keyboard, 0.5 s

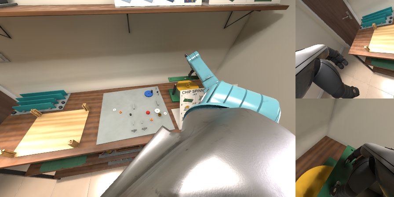R 376 465 673, -4 95 30, 99 0 11, 44, tips 15 7 124, 15 88 125, 6 45 63. L -558 241 -122, 0 100 0, 89 0 -45, 60, tips 15 -9 125, 23 -84 126, 7 -85 126. Base. Head -49 48. Camera 704, 0 74 67, 100 0 0

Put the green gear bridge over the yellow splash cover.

R> d49 f30 w15 x15
